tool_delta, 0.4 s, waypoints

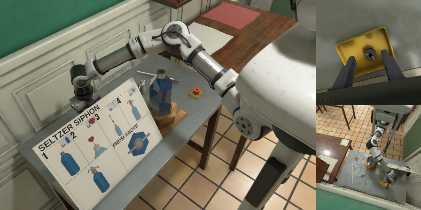R -300 785 716, -9 99 9, 68 -1 73, 48. Base. Camera 1632, -1 72 70, 100 1 0

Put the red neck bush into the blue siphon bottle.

R514530427499502503500 B500500500
